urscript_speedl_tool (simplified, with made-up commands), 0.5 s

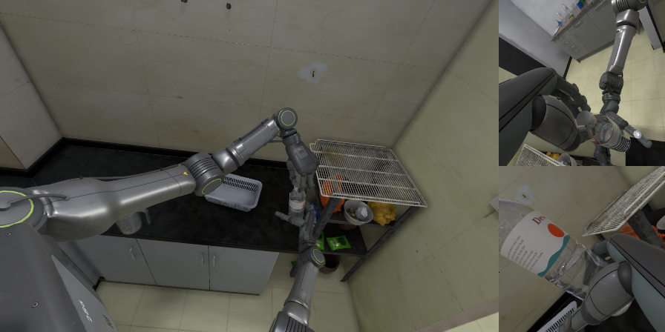R 259 796 620, -61 16 78, 77 -13 63, 104, tips 18 -9 148, 25 112 149, 5 112 149, -15 113 145, -33 123 122. L 246 610 576, 20 98 0, -50 10 86, 20, tips 21 -36 148, 28 -75 149, 7 -73 148, -12 -51 66, -26 -50 60. Camera 1038, 7 68 73, 99 -10 0

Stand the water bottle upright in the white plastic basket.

right: speedl(in_tool([0.001, 0.000, -0.131, 0.00, 0.00, 0.00]), a=5)
right: rq_move(29)
right: set_thumb([0.001, 0.000, -0.001])
right: set_index([0.000, 0.000, 0.000])
right: set_middle([0.000, 0.000, 0.000])
right: set_ring([0.000, 0.000, 0.000])
right: set_little([0.000, 0.000, 0.000])
left: speedl(in_tool([0.000, 0.000, 0.000, 0.00, 0.00, 0.00]), a=5)
left: rq_move(243)
left: set_thumb([-0.002, 0.003, 0.002])
left: set_index([0.002, -0.005, 0.002])
left: set_middle([0.000, -0.003, 0.002])
left: set_ring([0.000, 0.000, 0.000])
left: set_little([0.000, 0.000, 0.000])
